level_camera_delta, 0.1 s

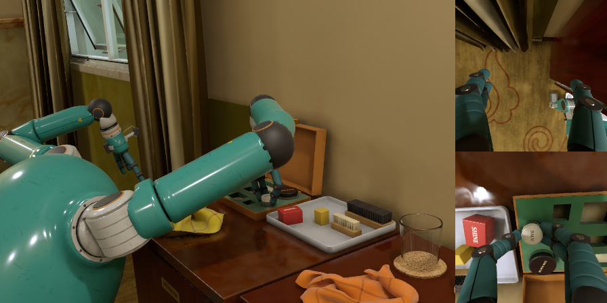R 73 474 1283, 0 100 0, -52 0 86, 26, tips 0 -22 145, 12 21 146, -12 21 146. L -339 479 1594, 29 94 17, 51 0 -86, 126, tips 0 75 145, 12 -74 147, -12 -74 147. Base. Camera 520, -2 26 97, 100 7 0

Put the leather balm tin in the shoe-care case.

R500504500500500500485t500510497i500493497m500493497 B500500500
